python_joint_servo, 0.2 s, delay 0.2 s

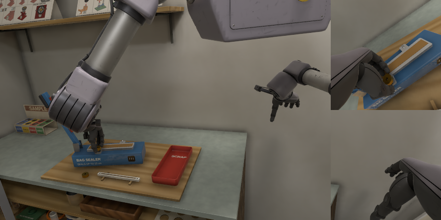R joints -36 7 131 143 60 -107, 304 -285 172, 33 -8 -94, 55 -79 26, 96, tips 15 -12 123, 26 105 124, 5 106 125, -16 106 122, -40 102 103. L joints -14 39 92 52 -43 -23, 396 474 101, 0 2 -100, -96 29 1, 33, tips 15 -23 124, 23 -71 126, 5 -71 125, -11 -40 66, -27 -38 59. Torso joints 722. Base. Camera -562 318 570, 93 -14 -34, -18 -98 -9
right.servo_j([-0.636, 0.119, 2.294, 2.498, 1.049, -1.874])
right.gripper.move(0.096)
right.move_thumb(0.015, -0.012, 0.123)
right.move_index(0.026, 0.105, 0.124)
right.move_middle(0.005, 0.106, 0.125)
right.move_ring(-0.016, 0.106, 0.122)
right.move_little(-0.040, 0.102, 0.103)
left.servo_j([-0.240, 0.689, 1.603, 0.909, -0.745, -0.398])
left.gripper.move(0.033)
left.move_thumb(0.015, -0.023, 0.124)
left.move_index(0.023, -0.071, 0.126)
left.move_middle(0.005, -0.071, 0.125)
left.move_ring(-0.011, -0.040, 0.066)
left.move_little(-0.027, -0.038, 0.059)
torso.move(0.722)
base.move(0.000, 0.000, 0.000)

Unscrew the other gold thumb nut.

right.servo_j([-0.636, 0.119, 2.295, 2.497, 1.049, -1.873])
left.servo_j([0.031, 0.723, 1.306, 1.375, -1.222, -1.370])
left.move_index(0.023, -0.072, 0.126)
